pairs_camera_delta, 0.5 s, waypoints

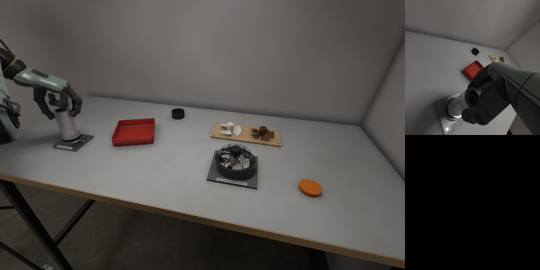R -487 -79 714, -1 84 54, 91 -21 34, 48, tips 18 18 149, 31 86 150, 8 86 150, -13 51 68. Base. Camera 1312, 1 -84 -54

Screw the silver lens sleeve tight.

position x=-1 y=+0 z=+1 rotation rx=-0.2 ry=-16.1 rz=-10.0 grip=+14 thumb thumb_x=+1 thumb_y=-4 thumb_z=+0 index index_x=+0 index_y=+10 index_z=+0 middle middle_x=+0 middle_y=+9 middle_z=+0 ring ring_x=+0 ring_y=-2 ring_z=+8 | base forward=+0 left=+0 turn_left=+0.0
